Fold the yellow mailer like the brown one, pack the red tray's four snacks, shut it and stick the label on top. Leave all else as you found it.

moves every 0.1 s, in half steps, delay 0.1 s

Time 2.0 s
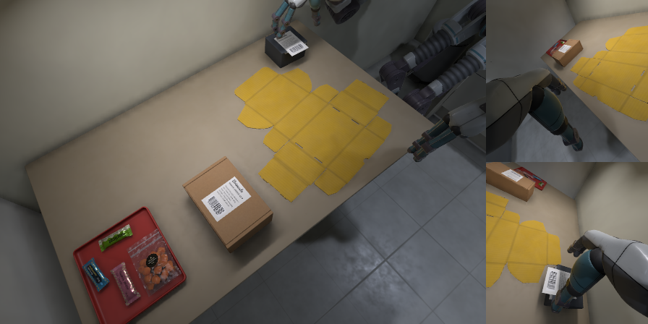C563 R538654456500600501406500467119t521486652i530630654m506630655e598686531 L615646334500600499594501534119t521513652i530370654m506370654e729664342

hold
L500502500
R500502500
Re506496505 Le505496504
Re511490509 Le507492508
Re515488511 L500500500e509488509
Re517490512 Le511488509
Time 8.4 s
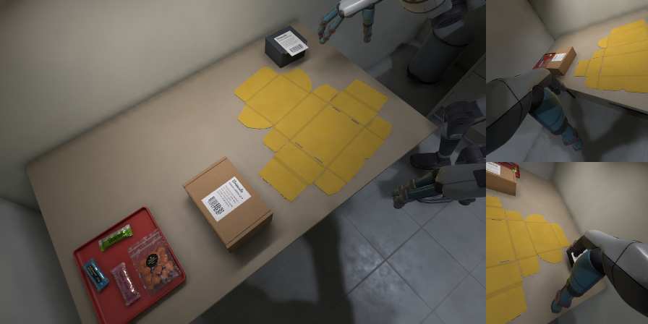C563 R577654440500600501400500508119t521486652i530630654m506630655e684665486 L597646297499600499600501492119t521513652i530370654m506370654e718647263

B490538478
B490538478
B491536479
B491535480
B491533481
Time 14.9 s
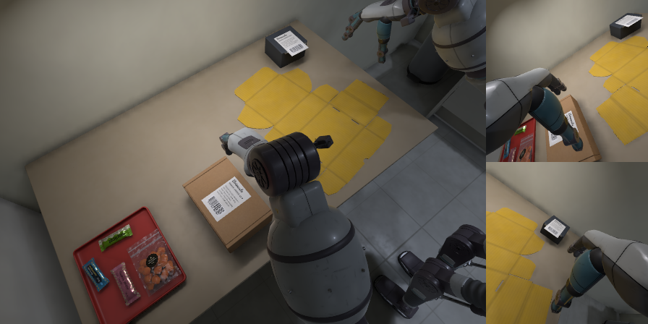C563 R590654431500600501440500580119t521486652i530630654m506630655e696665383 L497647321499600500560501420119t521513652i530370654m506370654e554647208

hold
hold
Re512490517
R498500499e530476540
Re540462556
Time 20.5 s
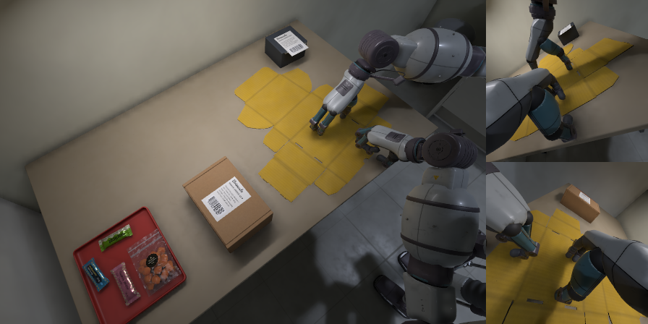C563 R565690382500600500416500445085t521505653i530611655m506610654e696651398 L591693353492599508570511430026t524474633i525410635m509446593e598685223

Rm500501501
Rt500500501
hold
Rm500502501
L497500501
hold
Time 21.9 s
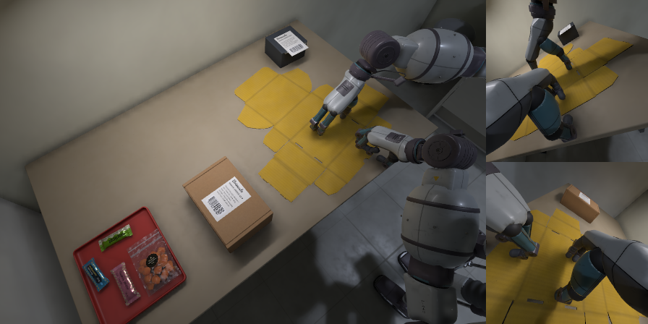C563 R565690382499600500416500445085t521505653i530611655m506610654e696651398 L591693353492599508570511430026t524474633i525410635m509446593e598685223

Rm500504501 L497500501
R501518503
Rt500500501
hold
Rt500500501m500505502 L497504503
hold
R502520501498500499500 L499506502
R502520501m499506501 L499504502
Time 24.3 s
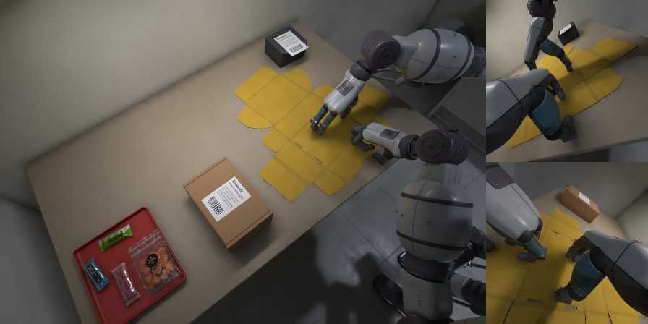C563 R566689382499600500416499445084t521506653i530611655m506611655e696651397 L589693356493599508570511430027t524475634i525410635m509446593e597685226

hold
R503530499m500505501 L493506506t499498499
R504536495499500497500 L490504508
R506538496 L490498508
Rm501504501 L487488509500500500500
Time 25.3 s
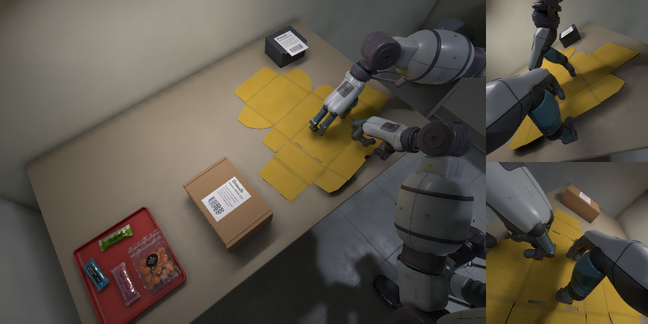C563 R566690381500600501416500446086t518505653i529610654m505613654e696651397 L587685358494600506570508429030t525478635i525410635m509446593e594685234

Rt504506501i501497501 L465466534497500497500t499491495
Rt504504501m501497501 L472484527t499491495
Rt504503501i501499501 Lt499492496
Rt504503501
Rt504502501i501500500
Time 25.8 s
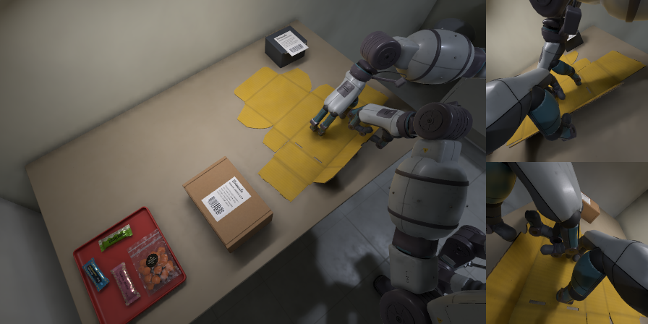C563 R566690381499600501416500446085t517505653i529609655m505612654e696651397 L583678361496600504570506429023t524471629i525410635m509446593e591684241

Lt500498501
Rt504503500 Lt500500502
R504538502499500497500i501499500 Lt500501503
Ri501500500 L490514507t500502504
R504540502t504502501 L499528497t500503505e502500477
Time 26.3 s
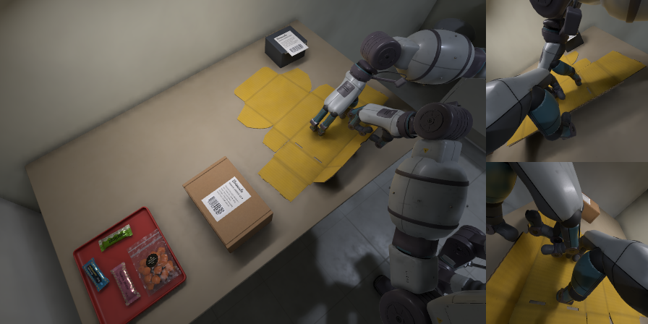C563 R566690381499600501416500446085t517505652i529609654m505612654e696652397 L583678361495600505570507429022t524470629i525410635m509446593e591684241

Rm500498500 L510544487501500503500t500503505e512502455
R504542502i501500500 L519542478503498503500t500503505e519506449
R504544502 L519526478t499502504
Rt504501501 L504516467502500501500
Rm500499501 L486518449502500501500t500500499
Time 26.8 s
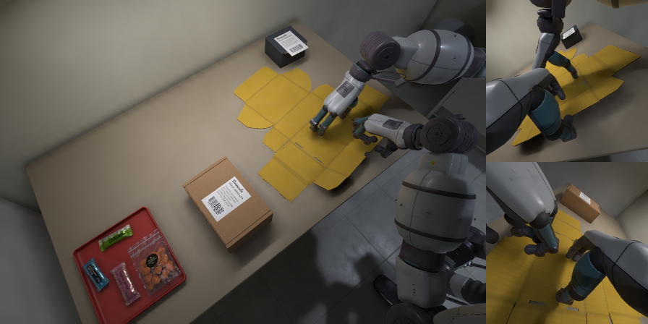C563 R565690381500600501416500445085t518505653i529609654m506611654e696651397 L588684355493600506571509430026t523475635i525410635m509446593e594685231

L463530437502500501500
L449538433502500501500t501499498
L446532455507500508500e489466403
Ri501501500 L450518484517500516500e496472426
L453506507522500523500e504482447
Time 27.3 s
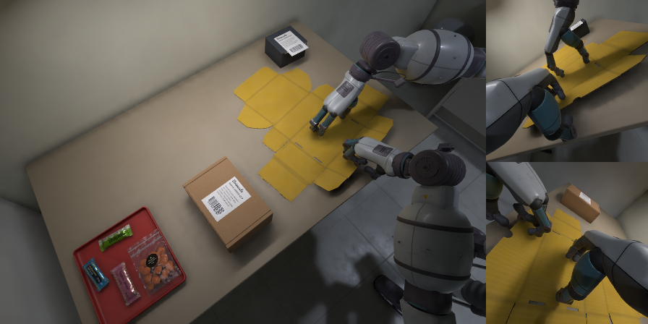C563 R565690381500600501416500445085t518504653i529609654m506611654e696651397 L576690342487598513570518431025t524474633i525410635m509446593e592678207

L456500515524500524500e512490459
L458480516518500519500e501490478
L460458515512500512500e485490500
L458448525509500509500e474494519
L457454536507500508500e472500533
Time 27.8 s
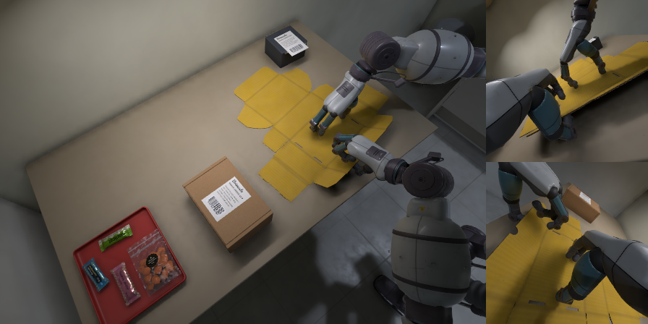C563 R565690381500600501416500445085t518504653i529609654m506611654e696651397 L567684345474593526566537434026t525475634i525410635m509446593e592675202

L453464545507500508500t499499499e475502539
L448478551509500509500t498499499e482502540
L446494550509500509500e489504534
L449508549509500509500e493506530
L457520542506500507500t499498499
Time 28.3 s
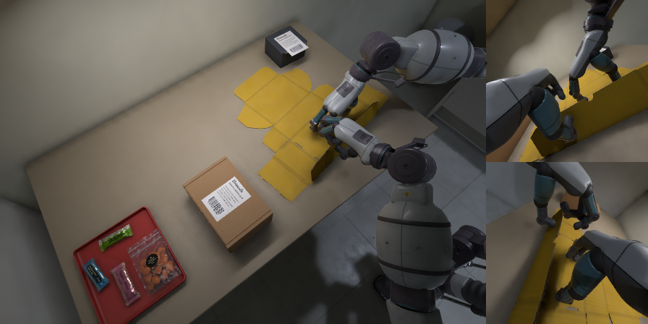C563 R565690381500600501416500445085t518505653i529609654m506611654e696651397 L554677358466588534562548438027t524475633i525410635m509446593e586676212

L467526533505500504500t499498499
L475530526
L479530521
L481524518
Lt501500502
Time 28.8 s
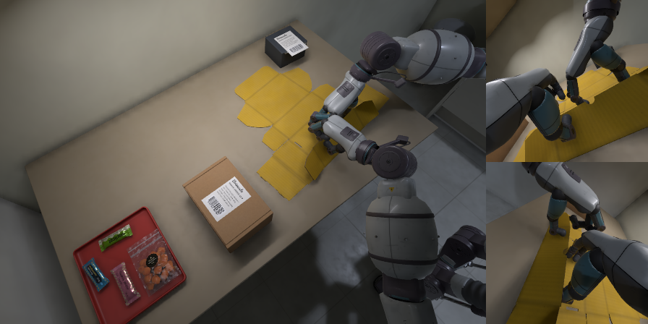C563 R566690381500600501416500446085t518505653i529610654m505611654e696651397 L549680362464587535561550439024t522473631i525410635m509446593e586677215

L486518511t502500502
hold
Lt503501503
hold
L489516510t503502504
L497502501500502500500t503502504
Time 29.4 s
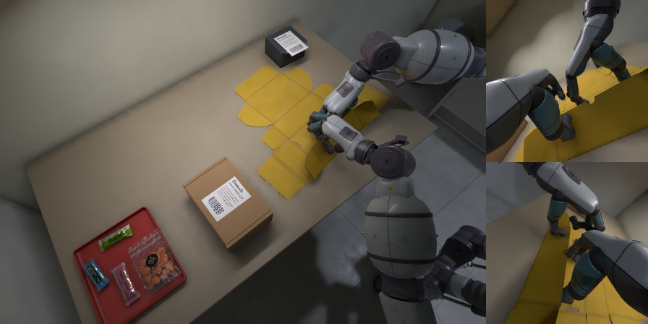C563 R565690382500600501416500446085t518505653i529610654m505611654e695651397 L549681362465587535561550439024t523473631i525410635m509446593e586677215

R504544500500500496500 L509486489498504499500
R504544500501500494500 L524482476497504497500t503502504e488484473
L536484464494502493500
R506544501503500493500 L539496458491500491500t501501501
L539506458491500491500
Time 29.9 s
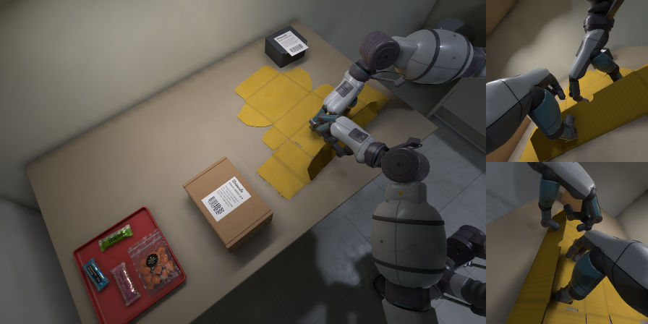C563 R565690382500600501416501446085t518504653i530610654m505611653e695651397 L555676356468589533561546436027t526475636i525410635m509446593e584675211

L531504461491500491500t500500499
L521492463493500492500t499500499
L501460465494500495500t498499498e472474480
L482428468e450462488
L454426475494502495500
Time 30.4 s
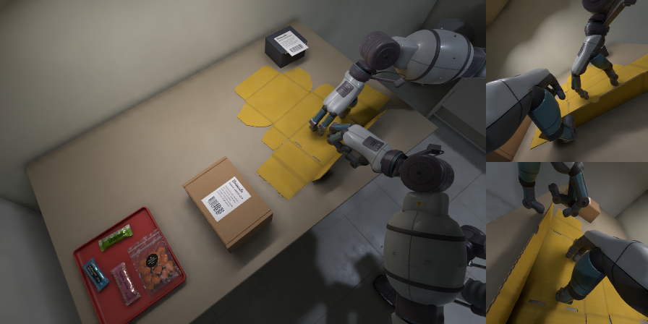C563 R565690382500600501416501446085t519504653i530610654m505611653e695651397 L560669345473592528564539433026t525474634i525410635m509446593e581669203

L429448483489504491500
L405476492482508485500
L391496499480510482500
L393508513480508480500
L406510532481506483500
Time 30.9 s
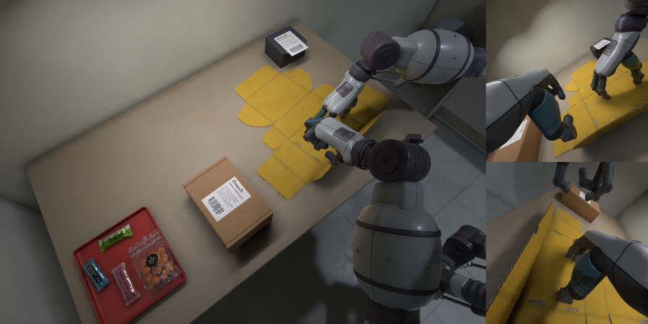C563 R565690382500600501416501446085t519504653i530609654m505611653e695651397 L538662342486598516563521425026t524474633i525410635m509446593e562654205

L429514560484506486500
L447516583487506490500
L461520601489504491500
L467518610490504493500
L472520615492504494500
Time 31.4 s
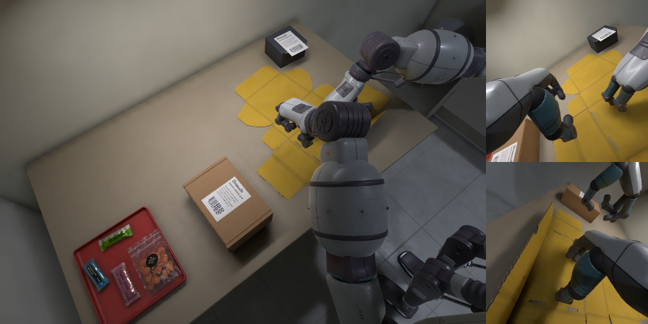C563 R565690382500600501416501446085t518504653i530609654m505611653e695651397 L526665359496600505561506421026t524474633i525410635m509446593e554654225

L472520615492504494500
L472522615492502494500
L472522615492502494500
L474522616492504494500
L472522615494504495500
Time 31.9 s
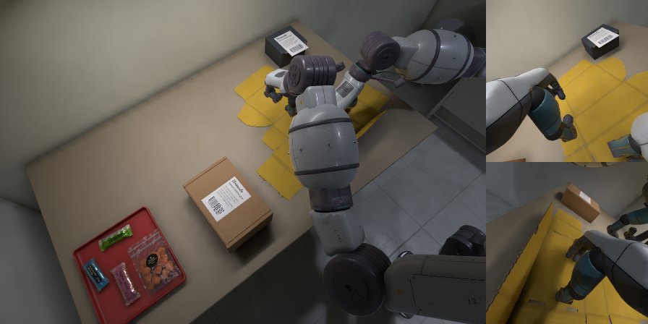C563 R565690382500600501416501446085t519504653i530609654m505611653e695651397 L520669388503600496558495419026t524474633i525410635m509446593e552653259

L470524614493502497500
L469528611495502498500
L465532610498504499500e514460605
L463538606500504500500e516456600
L459540604
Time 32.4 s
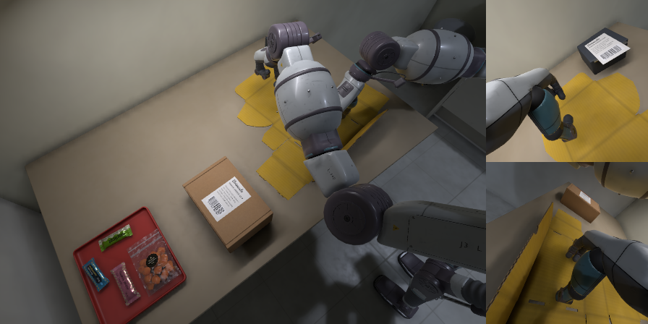C563 R565690382500600501416501446085t519504653i530609654m505611653e695651397 L512675419507599490554487417026t524474633i525410635m509446593e556641296

L460544603501504503500
L464552593503504503500
L467558582
L476564553
L487562525
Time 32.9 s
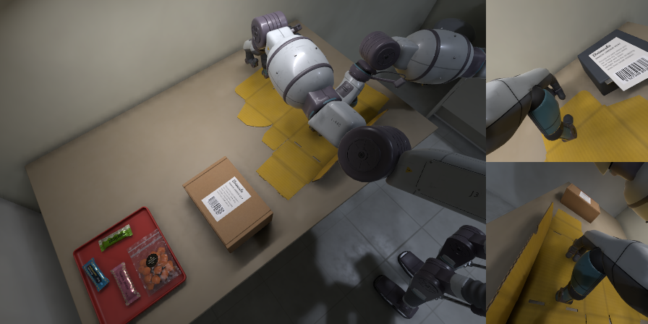C563 R565690382500600501416501446085t519504653i530610654m505611653e695651397 L504686440507599490552488416026t524474633i525410635m509446593e565625322

L494550504
L496528500
hold
hold
hold
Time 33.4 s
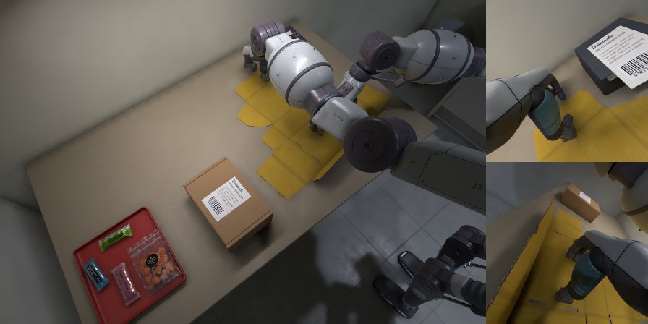C563 R565690382500600501416501446085t519504653i530609654m505611653e695651397 L504691440506599491553489416026t524474633i525410635m509446593e566626323

hold
L497508503
L497512503
L496514505
hold
hold
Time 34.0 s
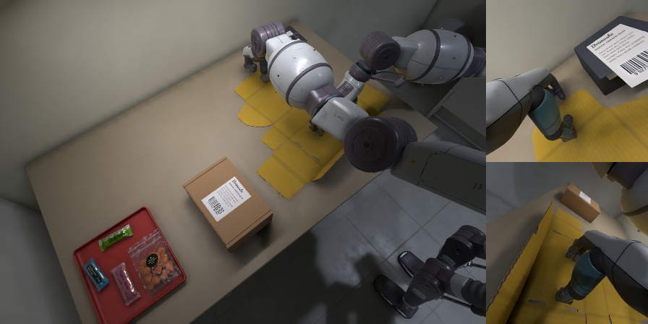C563 R565690382500600501416501446085t519504653i530609654m505611653e695651397 L504692440505599491553489416026t524474633i525410634m509446593e566626323

Li500499501
hold
L497510503
hold
Li499498501
L501510498
L504510495
L508510493
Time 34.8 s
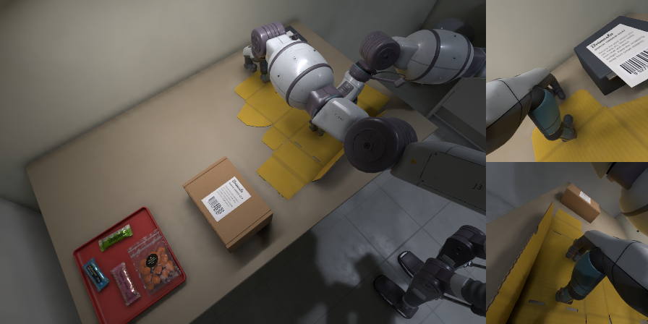C563 R565690382500600501416501446085t519504653i530609654m505611653e695651397 L504692440505599491553490416026t524474633i525409635m509446593e566627323

L509512491
L505512494
L502512496
hold
Li500503501
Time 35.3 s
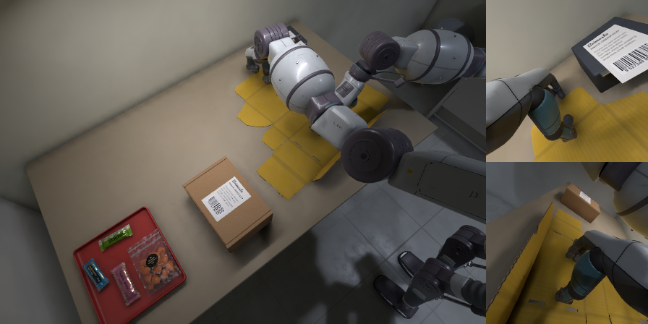C563 R565690382500600501416501446085t519504653i530609654m505611653e695651397 L506692439505600491553490416027t524474633i524406635m509446593e565631319

hold
R505546502501500494500 Li500504500
R504546506499500497500 L502514496i501505500
R501546507498500499500 L503508493501502503500
L506496492507502508500i501507499
R504546506498500499500 L510484487514500513500i501509498
L515472482520500520500i502511497
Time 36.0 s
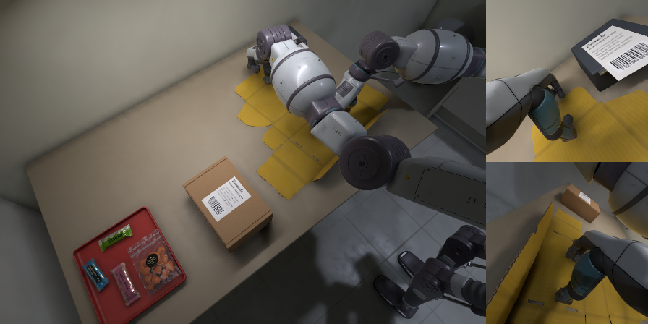C563 R565690382500600501416500445085t520503653i531609654m506610654e695651397 L507690438501600496553496415029t524474633i523403638m509446593e564638311

L520470476523500522500i502513496
L523472473523500522500i503517495
L522482477517502516500i503521494
L516496483510502511500i504524492
L508502493i502512496
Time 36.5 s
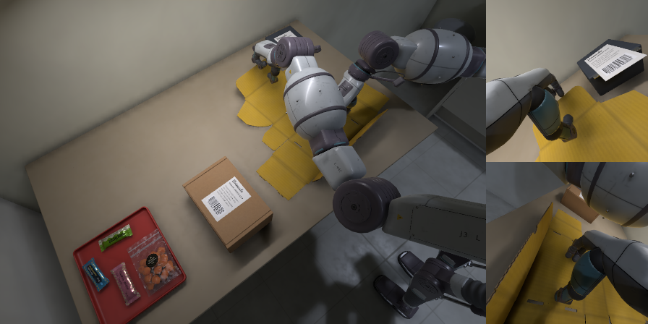C563 R565690382500600501417500445085t520503653i531609654m506610654e695651397 L510681434484598513552520417028t524474633i524406636m509446593e562649296

Li499495502
Li498491504
hold
hold
Li500499500
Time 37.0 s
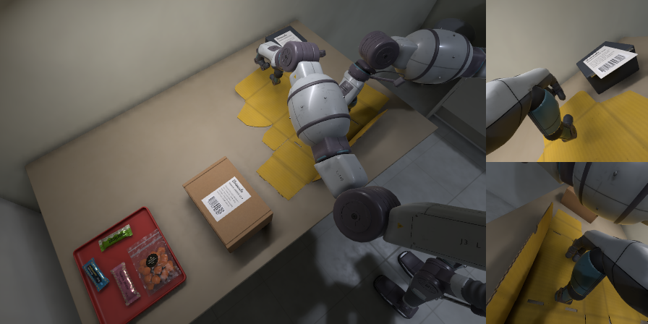C563 R565690382500600501416500445085t520504653i531609654m506610654e695651397 L512681433482597515551523417025t524474633i525411635m509446593e562651293

Li500499500
L495508506
hold
L496508505
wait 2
L475514526492500490500
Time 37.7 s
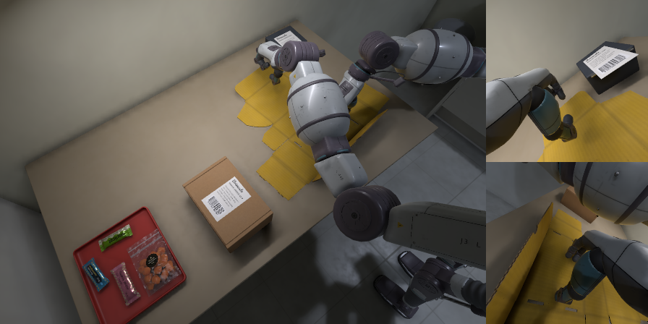C563 R565690382500600501416500445085t520504653i531609654m506610654e695651397 L511681433482597515551523417026t524474633i525409635m509446593e562651293

L456524548480502480500
R504544506499502497500 L454538552474502475500
L471558535473500477500
L487558514480500482500
L500542500486500487500
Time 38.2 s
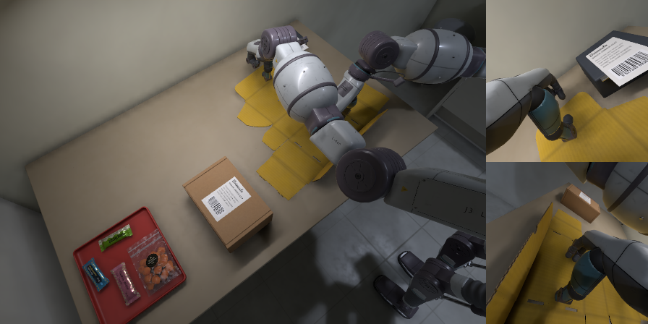C563 R565690382500600501416500445085t520504653i531609654m506610653e695651397 L505688440497600500552501415026t524474633i525409635m509446593e564636313

L506528492
L507512490
L508496488507500508500
L509480489516500514500i501505499
L514474484519500517500i501507499
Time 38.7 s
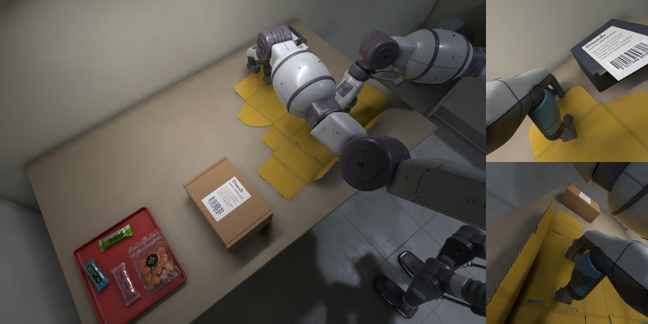C563 R565690382500600501416500445085t520504653i531609654m506610653e695651397 L507691439501600496552496415028t524474633i524404636m509446593e564636314

L517470481520500518500i501509498e486554421
L523476478520500518500i501510498
L524480476517502516500i502511498
L516492485510502511500i502512497
Li502512497
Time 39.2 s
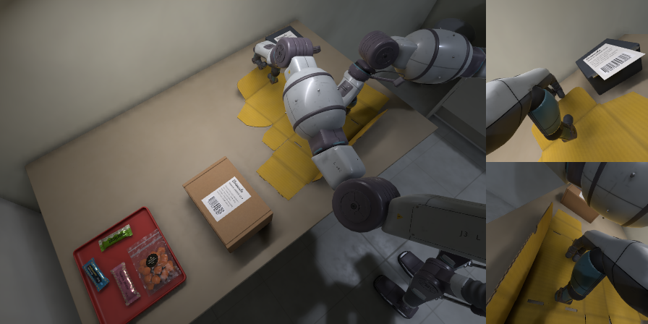C563 R565690382500600501416500445085t520504653i531609654m506610653e695651397 L511681434483598514551521416028t524474633i524405636m509446593e562650294

L500514500i502511497
hold
L497516501497500497500i501510498
L486522516491500491500
L471530531483500484500i501509498
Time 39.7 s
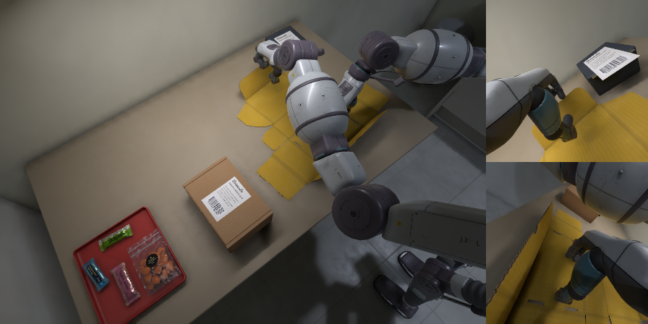C563 R565690382500600501416500445085t520504653i531609654m506610653e695651397 L511680434483597515551521417026t524474633i525410635m509446593e561648296

L460534530480500482500
L455530517481500483500
L444526488486500483500i500502500
R507538508 L435524464487500481500
R526516525 L430526451487500481500i499495501
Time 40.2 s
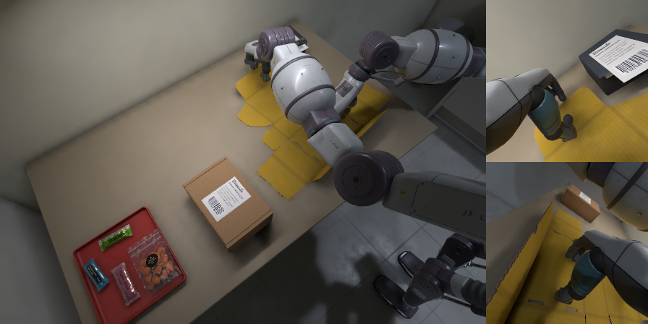C563 R565690382500600501416500445085t520504653i531609654m506610653e695651397 L501686435499600500552501415022t524474633i526417633m509446593e560635309

R545492545 L432526451487500481500i499494502
R554482555499510497500t501500500 L441524451489498486500i499494502
R549476547501518498500t500499499i500501500e554486522 L455516453493498490500
R539486531500528500500e552496515 L478514452495500496500i500498500
R528494520500534500500t500499500e548506505 L496510456
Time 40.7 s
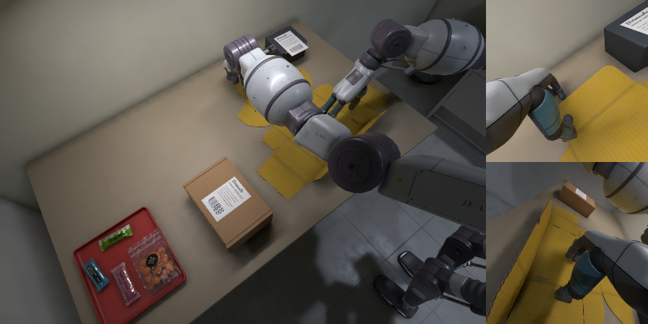C563 R576686392501600501412501453084t521506653i530610654m506610654e708649402 L487691423512599491552486416026t524474633i525410636m509446593e556627311

R524502515498538499500m500501500 L505512474
R522502519500538500500
R524504520500538500500 L504504502
R526504521500538500500
R525500518500538500500
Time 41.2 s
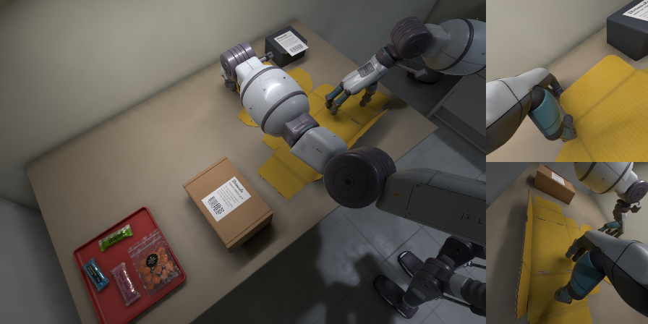C563 R582685397501600500401501485085t521505653i530611654m506611654e718653401 L487692418512599490552485416026t524474633i525409635m509446593e555631306

R524502515501538498500
R523502517501538498500
R522502519502538501500
R523502517502536501500
R525502518500536500500
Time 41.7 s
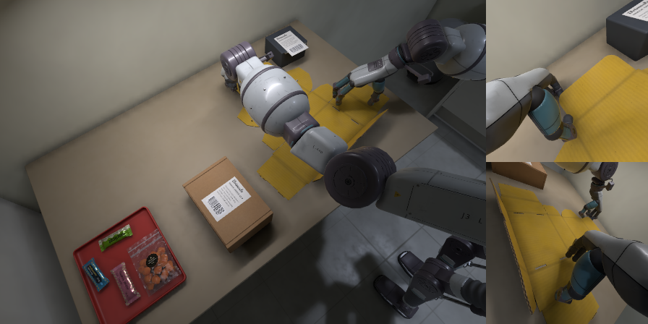C563 R588685402500600500402500520085t521505653i530611654m506611654e725657398 L487692418512599490552485416026t524474633i525409635m509446593e555631306

R523500517500538500500
R523502517501538498500
R523502517501538498500
R523500517501538498500
R523502517500536500500
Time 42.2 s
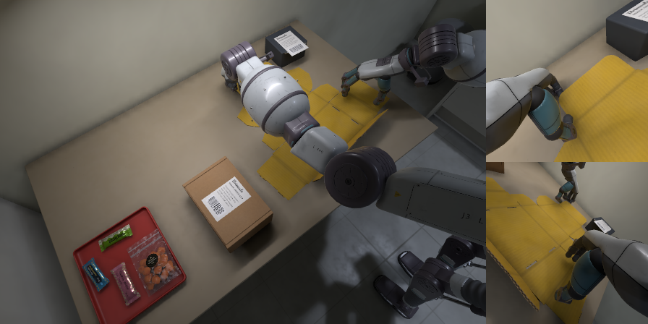C563 R595684406500600500414500552085t521505653i530611654m506611654e728662393 L487692418512599490552485416026t524474633i525409635m509446593e555631306

R521504516502536501500
R518518515503530499500e503512488 Li499500500
R512532508501522498500
R506538505 L500504500
R502532501
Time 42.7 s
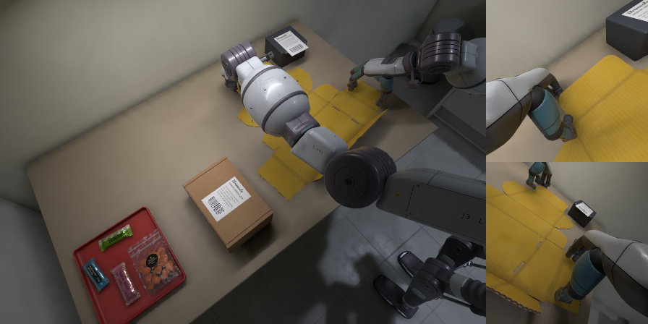C563 R599689410500600500431500572085t521505653i530611654m506611654e729665389 L487692418512599490552485416026t524474633i525410635m509446593e555631306

R502522501501500498500
hold
hold
Rm500501501
R503522499t501500500 L500502500
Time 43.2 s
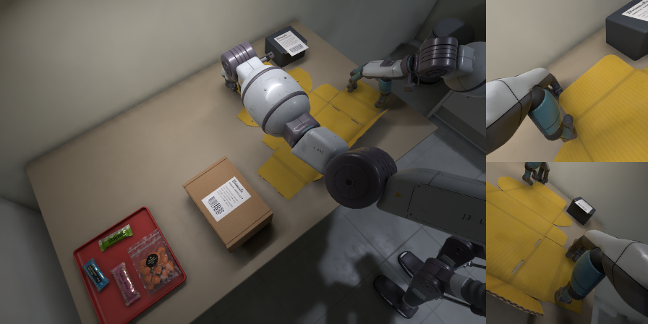C563 R599689410500600501431500572085t521505653i530611654m506610654e729665389 L487692418512599490552485416026t524474633i525410635m509446593e555631306

L505492494501500498500
R503524499m500501502 L512480488502500496500
R503526499 L515460482502500495500
R503528499 L515444482503500493500e480506462
Rt501501500m499502502 L515434482505500489500i500501500e480500462
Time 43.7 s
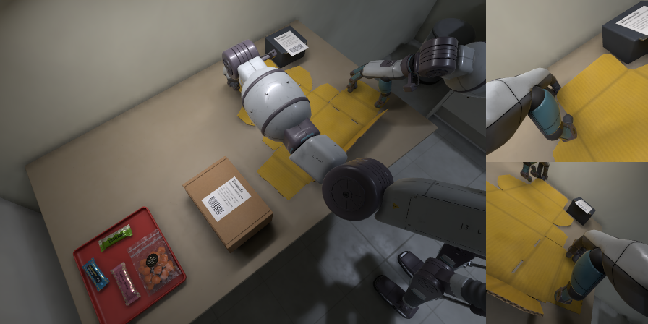C563 R599689410500600501431499572085t521505653i530611654m506610654e729666389 L490686415514599492551486415026t524474633i525409635m509446593e554634301

L517430481508500486500i500501500e481500465
L521422479510498483500
Rm499503502 L525416474512498479500
Rt501502500 L528416469510498478500
L531416466508498482500
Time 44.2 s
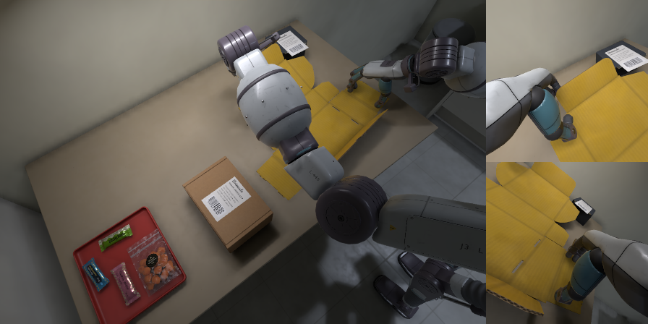C563 R599689410499600501431499572085t521505653i530611654m506610654e729665389 L497663408529596502551486415026t524474633i525409635m509446593e548636288

L534420463505498489500
Rm500504501 L541424459i500502499
L545428455
Rt501502501 L549434450501502498500
L551442446
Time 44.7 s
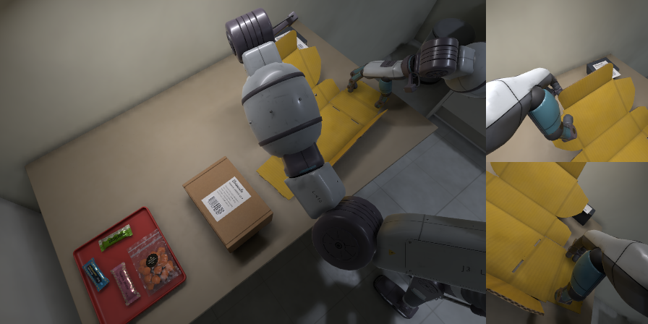C563 R599689410499600501431499572085t521505653i530611654m506611654e729665389 L509643396532594505551487415026t524474633i525409635m509446593e545639277

Rm499504502 L554448443
L558456441501500498500
L561462438
L565472435500502500500i500502500
L566478433500502500500
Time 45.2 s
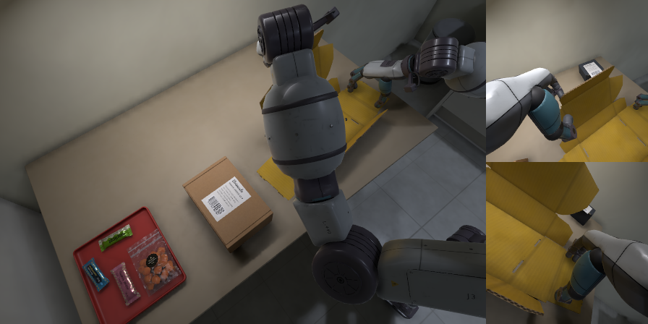C563 R599689410500600501431499572085t521505653i530611654m506610654e729665389 L525631379532595507551489415026t524474633i525410635m509446593e545643262

L566488433
L566494431498500499500
L566502431496502505500
L566508433494504508500
Rt502502500 L554510445493512510500i500500499
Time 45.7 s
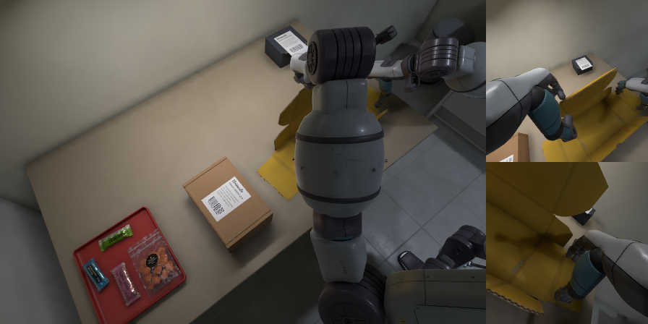C563 R599689410499600501431499572085t521505653i530611654m506610654e729665389 L542630360527596506551491414025t524474633i525411635m509446593e546647245

Rm499505501 L538512456494518508500
Rt502501500 L521510474496518505500
L510510487497512503500i500500501
hold
L499504502
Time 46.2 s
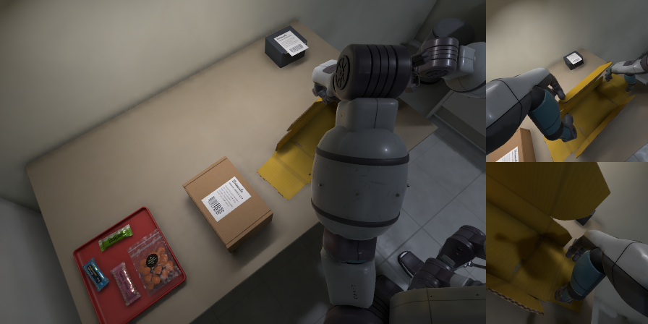C563 R599689410500600501431499572085t521505653i530611654m506611654e729665389 L548631352522598501542492409025t524474633i525410635m509446593e546647239

L498504504i500499500
Li500499500
hold
Rm500505502
Rt502501501 L498502504
L500500504
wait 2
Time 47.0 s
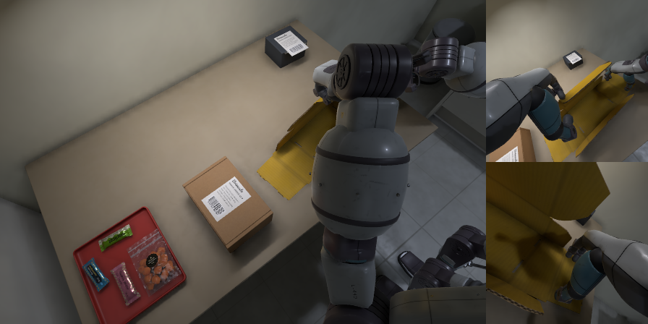C563 R599689410500600501431499572085t521506654i530611654m506611655e729665389 L549631352522598501541491409026t524474633i525409635m509446593e546647239

L497502503
Rt502500500
R500530500 L508508497499508502500
R500532500m499505502 L539522483499528508500i500501500
R502534501 L563536467498544514500
R503538499m499507501 L573544461499552517500
L570548462500552515500
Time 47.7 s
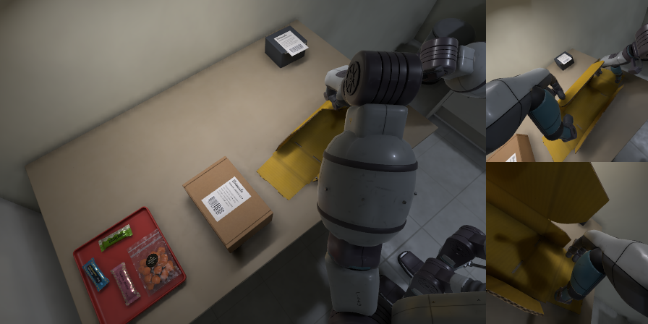C563 R599689410499600501431499572085t521505653i530611654m506610655e729665389 L557635347514599496522493403026t524474633i525410635m509446593e548647231

Rt502501500 L565554468500552515500
L553554489500552513500
L527546532504550506500
L502536573504548500500
L487532600506546496500
